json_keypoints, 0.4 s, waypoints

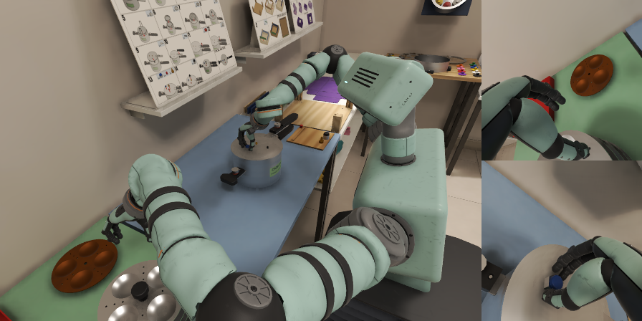R 547 -144 157, 0 0 -100, 94 -35 0, 23, tips 13 21 105, 20 58 105, 6 56 106. L 542 385 217, 0 0 -100, -91 -41 0, 59, tips 12 -4 104, 18 -75 105, 3 -76 105. Base. Camera 113 611 685, 44 -70 -56, -87 -49 -5
{"right": {"points": [546.4, -143.5, 277.5, 526.6, -136.2, 157.4, 566.8, -151.0, 157.5], "thumb": [12.8, 21.4, 104.8], "index": [20.2, 57.8, 105.1], "middle": [5.6, 55.8, 105.6]}, "left": {"points": [542.2, 384.6, 336.9, 506.1, 368.3, 216.9, 578.3, 401.1, 216.9], "thumb": [12.5, -3.7, 104.1], "index": [18.0, -75.5, 105.3], "middle": [3.3, -75.6, 105.0]}, "base": [0.0, 0.0, 0.000]}

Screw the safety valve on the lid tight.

{"right": {"points": [547.6, -144.7, 277.0, 530.0, -137.7, 157.0, 565.7, -151.2, 157.0], "thumb": [12.9, 21.1, 103.8], "index": [20.2, 49.5, 105.0], "middle": [5.7, 52.6, 104.9]}, "left": {"points": [542.5, 384.2, 336.9, 506.3, 368.0, 216.9, 578.5, 400.9, 216.9], "thumb": [12.4, -3.4, 104.1], "index": [17.9, -75.6, 105.3], "middle": [3.3, -75.8, 105.0]}, "base": [-0.1, 0.0, 0.000]}
